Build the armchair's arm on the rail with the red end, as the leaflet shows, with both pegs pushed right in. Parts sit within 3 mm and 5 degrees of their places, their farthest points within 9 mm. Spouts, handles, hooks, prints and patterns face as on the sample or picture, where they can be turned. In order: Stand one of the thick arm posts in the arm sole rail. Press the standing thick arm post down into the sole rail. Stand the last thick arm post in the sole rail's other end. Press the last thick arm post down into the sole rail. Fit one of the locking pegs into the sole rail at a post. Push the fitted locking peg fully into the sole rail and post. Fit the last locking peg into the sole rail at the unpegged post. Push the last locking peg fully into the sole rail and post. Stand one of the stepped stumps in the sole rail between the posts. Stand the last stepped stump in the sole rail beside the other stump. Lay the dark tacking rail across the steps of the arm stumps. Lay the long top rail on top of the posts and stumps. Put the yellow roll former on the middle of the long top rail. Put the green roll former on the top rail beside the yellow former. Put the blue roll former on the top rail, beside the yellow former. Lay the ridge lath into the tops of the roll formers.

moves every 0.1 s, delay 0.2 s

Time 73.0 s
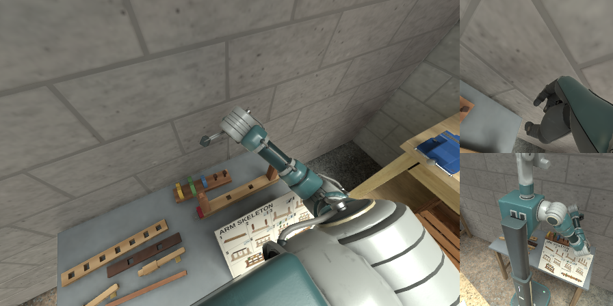C556 R500643359525596512457500590019t515523624i516570625m506543574r490540566l478540560e564624290 E473556

R485551491499491503500
R488552493499491503500
R492549495499491502500
R495546496499491502500
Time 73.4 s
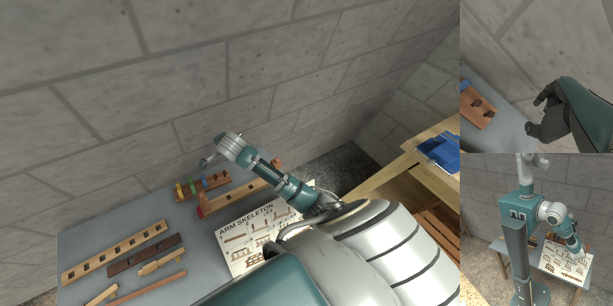C556 R492668355520597513443501582019t515523624i516570625m506543574r490540566l478540560e564627283 E473556

R498541498500493502500e504499498
R499534498500494501500e503499500
R500518499500496501500
R499505499
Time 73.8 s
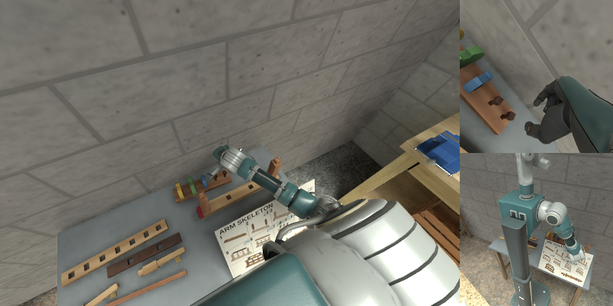C556 R491684354517598514436500576019t515523624i516570625m506543574r490540566l478540560e565627281 E473556

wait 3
R500499499
hold
R501499500
hold
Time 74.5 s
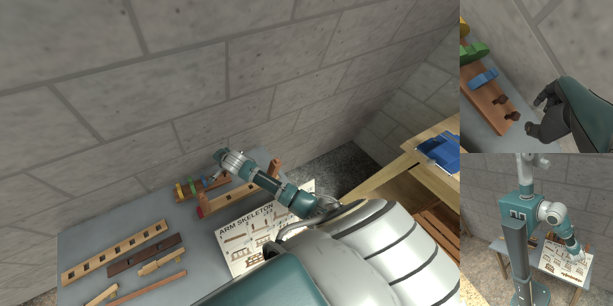C556 R491685354516598514435500576019t515523624i516570625m506543574r490540566l478540560e565627281 E473556

hold
hold
R499509498
R500520497
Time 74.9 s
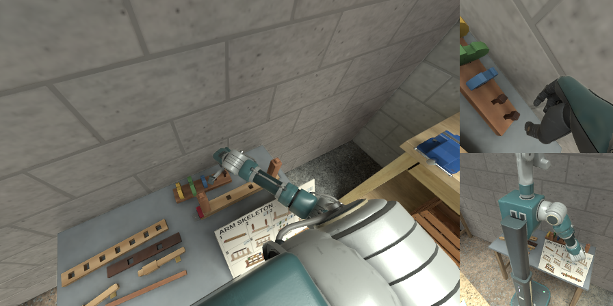C556 R491685354516598514435500576019t515523624i516570625m506543574r490540566l478540560e565627281 E473556

R500525497
R500524497
R500520498500500500500
R499515498
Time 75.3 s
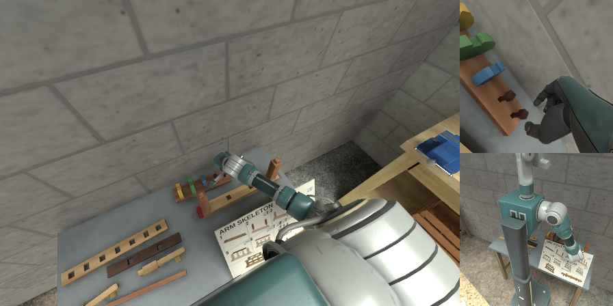C556 R491696354516598514435500576019t515523624i516570625m506543574r490540566l478540560e563629279 E473556

R499508499
hold
hold
hold
